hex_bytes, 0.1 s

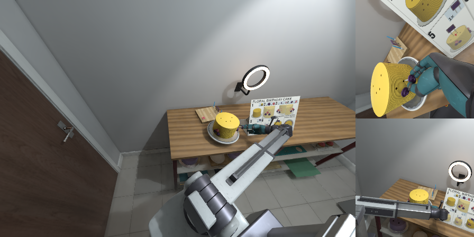R 496 678 582, -98 17 12, 20 67 72, 20, tips 15 29 122, 23 64 123, 7 64 123, -8 29 64, -17 31 56. Base. Camera 1655, 0 71 71, 100 0 0

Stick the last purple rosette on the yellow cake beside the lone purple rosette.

801802810800800800F21800800800800800800800800800800800800800800800800800800
